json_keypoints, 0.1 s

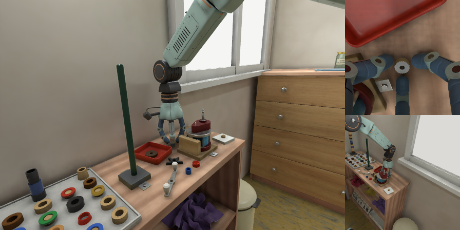R 530 -215 19, -1 0 -100, 39 -92 -1, 27, tips 0 -21 147, 19 11 147, -19 11 147. Base. Camera 302 323 289, 37 -89 -28, -93 -37 -5
{"arm": {"points": [531.4, -215.4, 138.8, 520.5, -193.3, 19.1, 539.1, -236.5, 18.7], "thumb": [0.0, -21.5, 146.6], "index": [18.6, 10.9, 146.5], "middle": [-18.6, 10.8, 146.6]}, "base": [0.0, 0.0, 0.000]}

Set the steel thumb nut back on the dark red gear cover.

{"arm": {"points": [531.4, -215.5, 135.7, 522.7, -198.1, 15.9, 537.3, -232.1, 15.6], "thumb": [0.0, -16.6, 146.6], "index": [14.7, 7.9, 146.5], "middle": [-14.7, 7.8, 146.6]}, "base": [0.1, -0.1, 0.000]}
